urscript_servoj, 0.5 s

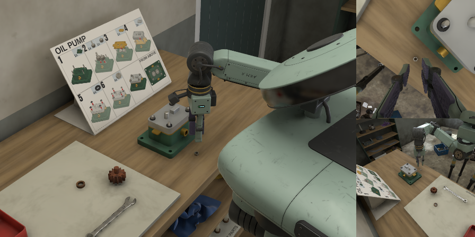R joints 86 106 -65 120 -63 102 -14, 566 -130 83, 0 0 -100, 83 -56 0, 25. Torso joints 582. Base. Camera -154 598 848, 61 -55 -57, -67 -75 1
servoj([1.4932, 1.8581, -1.1282, 2.1009, -1.0925, 1.7851, -0.2465])
rq_move(202)
set_torso([0.582])
set_base([0.000, 0.000, 0.0000])

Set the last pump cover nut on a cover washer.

servoj([1.5021, 1.7975, -1.2030, 2.1681, -1.1740, 1.7355, -0.6831])
